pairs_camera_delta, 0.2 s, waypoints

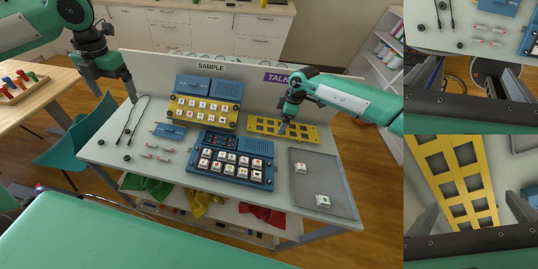R 344 -51 711, 0 65 76, -36 70 -61, 110. L -250 -112 474, 0 65 76, 97 20 -17, 110. Base. Camera 565, 0 -65 -76

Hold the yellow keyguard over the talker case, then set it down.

R: position x=+20 y=-2 z=+11 rotation rx=-0.1 ry=-3.6 rz=-4.2 | L: position x=+0 y=+0 z=+0 | base forward=+0 left=+0 turn_left=+0.0
